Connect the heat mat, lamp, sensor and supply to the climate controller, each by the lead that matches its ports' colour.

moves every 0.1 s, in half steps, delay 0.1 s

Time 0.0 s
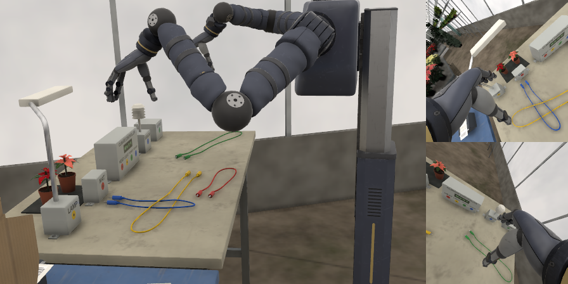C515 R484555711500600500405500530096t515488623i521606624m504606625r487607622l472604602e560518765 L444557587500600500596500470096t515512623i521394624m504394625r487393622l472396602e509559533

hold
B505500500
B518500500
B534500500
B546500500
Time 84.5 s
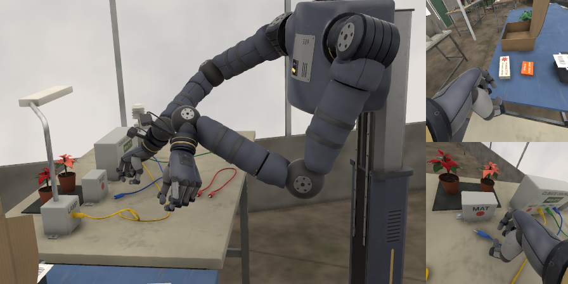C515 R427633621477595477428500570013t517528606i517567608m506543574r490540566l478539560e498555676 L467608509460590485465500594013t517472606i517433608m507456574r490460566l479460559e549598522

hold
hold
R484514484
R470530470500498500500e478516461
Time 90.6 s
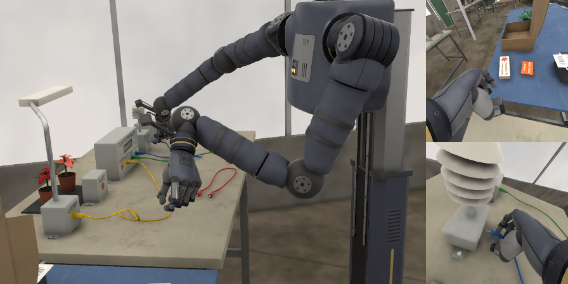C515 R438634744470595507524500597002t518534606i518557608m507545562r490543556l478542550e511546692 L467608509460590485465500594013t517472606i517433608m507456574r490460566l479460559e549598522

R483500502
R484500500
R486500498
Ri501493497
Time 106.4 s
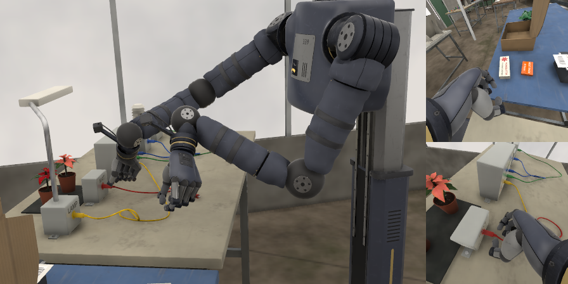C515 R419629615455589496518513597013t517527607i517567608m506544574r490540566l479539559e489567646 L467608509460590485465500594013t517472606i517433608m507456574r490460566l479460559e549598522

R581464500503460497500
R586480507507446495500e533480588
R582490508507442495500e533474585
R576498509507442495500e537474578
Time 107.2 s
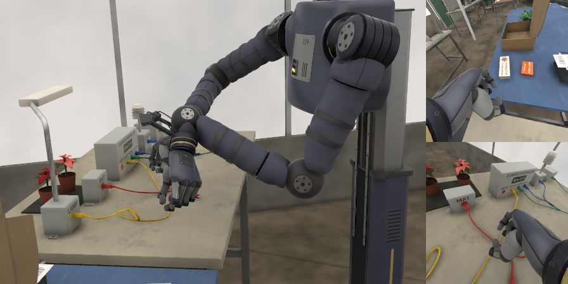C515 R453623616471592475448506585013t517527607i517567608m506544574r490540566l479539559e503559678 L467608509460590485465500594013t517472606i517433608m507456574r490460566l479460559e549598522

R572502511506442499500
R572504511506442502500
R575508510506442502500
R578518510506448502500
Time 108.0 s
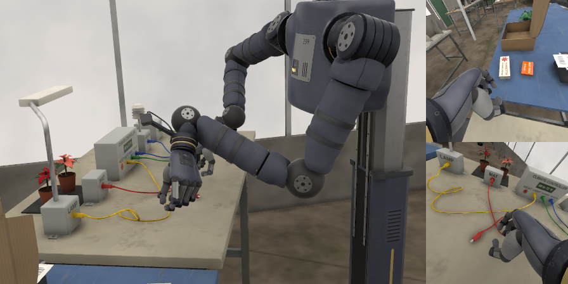C515 R484630621490595469405500531013t517527607i517567608m506544574r490540566l479539559e522546698 L467608509460590485465500594013t517472606i517433608m507456574r490460566l479460559e549598522

R512512502
hold
hold
R498496499
R498482499
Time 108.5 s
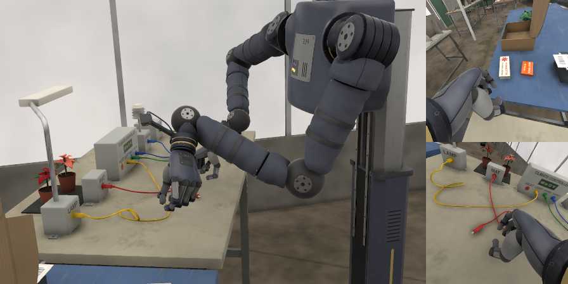C515 R487633621491595469404500529013t517527607i517567608m506544574r490540566l479539559e523547698 L467608509460590485465500594013t517472606i517433608m507456574r490460566l479460559e549598522

R500462500e499476507
R500444500
R500436500
R500444500
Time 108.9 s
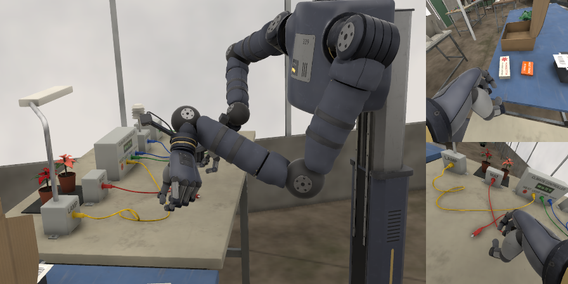C515 R486625621490595469404500530013t517527607i517567608m506544574r490540566l479539559e523543699 L467608509460590485465500594013t517472606i517433608m507456574r490460566l479460559e549598522

R500456500
R500474500
hold
hold
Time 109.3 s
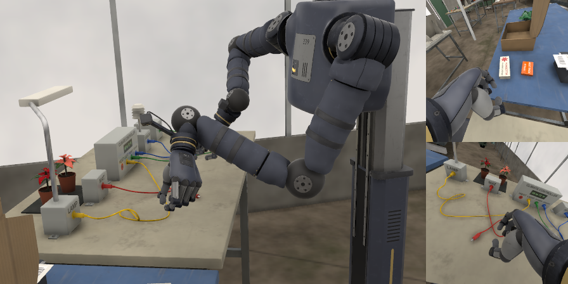C515 R486616621491595469404500530013t517527607i517567608m506544574r490540566l479539559e525538701 L467608509460590485465500594013t517472606i517433608m507456574r490460566l479460559e549598522

hold
B501500496
B504500484
B508500467
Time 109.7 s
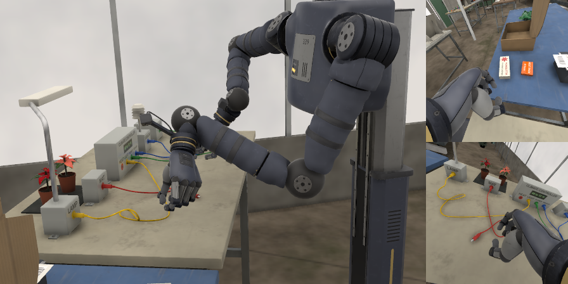C515 R486616621491595469405500530013t517527607i517567608m506544574r490540566l479539559e526538702 L467608510460590485465500594013t517472606i517433608m507456574r490460566l479460559e548598522

R500502503 L497500503 B511499451
B514499439
B516499432
B516499431
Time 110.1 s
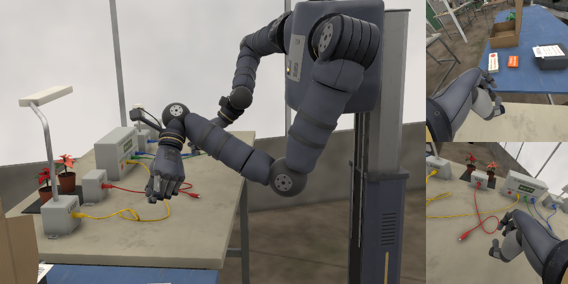C515 R489616633487595471409500542013t517527607i517567608m506544574r490540566l479539559e538538708 L455608525458590491478500598013t517472606i517433608m507456574r490460566l479460559e537598527

L500500500 B515499435
B514499443
B511499455
B507500470
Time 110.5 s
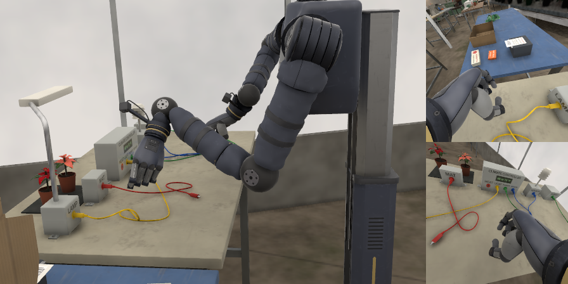C515 R496616650481595474419500559013t517527607i517567608m506544574r490540566l479539559e558538713 L441608550457590499497500600013t517472606i517433608m507456574r490460566l479460559e523598537

L501500496
R500498497
hold
hold
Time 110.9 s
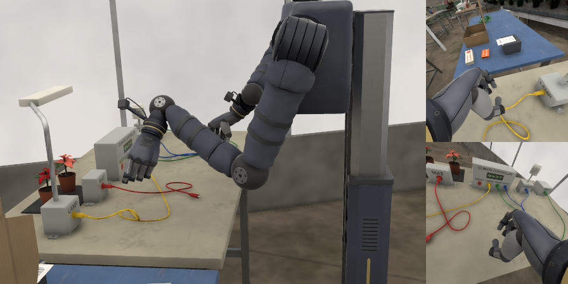C515 R498616654480595475422500563013t517527607i517567608m506544574r490540566l479539559e564538714 L439608558457590501502500600013t517472606i517433608m507456574r490460566l479460559e519598539

hold
R500500500
hold
hold
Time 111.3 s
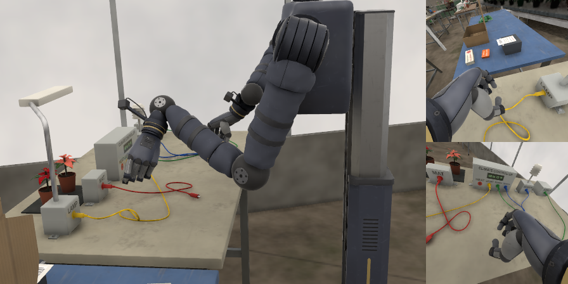C515 R498616654480595475422500563013t517527607i517567608m506544574r490540566l479539559e564538714 L439608557457590501502500600013t517472606i517433608m507456574r490460566l479460559e519598539

hold
hold
L500500500
R497500495500494500500
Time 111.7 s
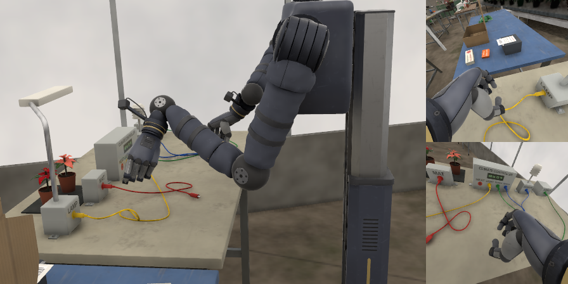C515 R498616654480595475422500563013t517527607i517567608m506544574r490540566l479539559e564538714 L439608557457590501502500600013t517472606i517433608m507456574r490460566l479460559e519598539

R492502488500482500500
R485506480500470500500
R480508471500458500500
R475508464500450500500
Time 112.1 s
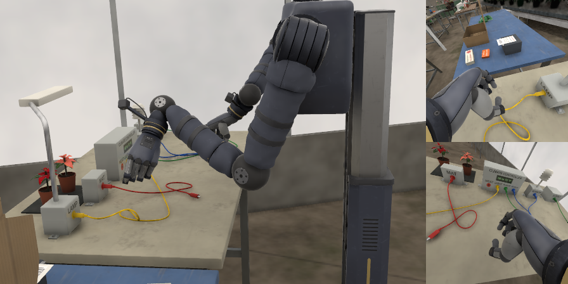C515 R496617650484595472413500550013t517527607i517567608m506544574r490540566l479539559e563538714 L439608557457590501502500600013t517472606i517433608m507456574r490460566l479460559e519598539

R472508461500444500500
R472510458500442500500
R472510458499442502500
R472510458499440502500
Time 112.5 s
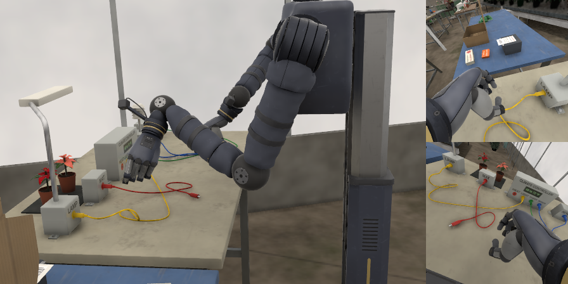C515 R490619642497595468401501511013t517527607i517567608m506544574r490540566l479539559e560539714 L439608557457590501502500600013t517472606i517433608m507456574r490460566l479460559e519598539

R472510458500440500500e443500494
R472510456500442500500e425494490
R472510456500442500500e411482485
R475510461500446500500
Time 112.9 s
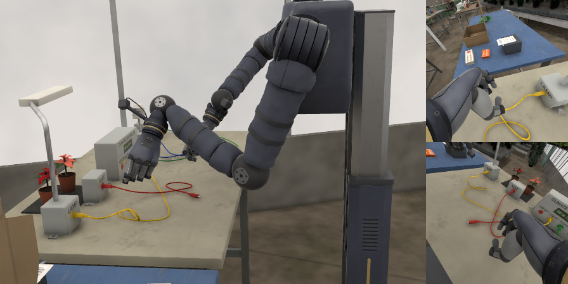C515 R485621633511594469405500468013t517527607i517567608m506544574r490540566l479539559e548539712 L439608557457590501502500600013t517472606i517433608m507456574r490460566l479460559e519598539

R479508469500458500500
R483510473500468500500
R486510473500470500500
R477518468502468501500e423484461
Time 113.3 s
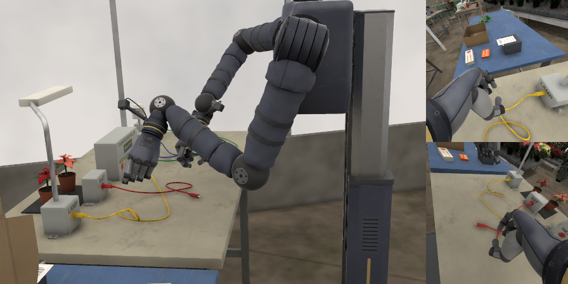C515 R481624626520594473419500441013t517527607i517567608m506544574r490540566l479539559e530533708 L439608557457590501502500600013t517472606i517433608m507456574r490460566l479460559e519598539

R466532456502466501500e440530460
R470540449498472499500e457558461
R478536455498482499500
R486526473
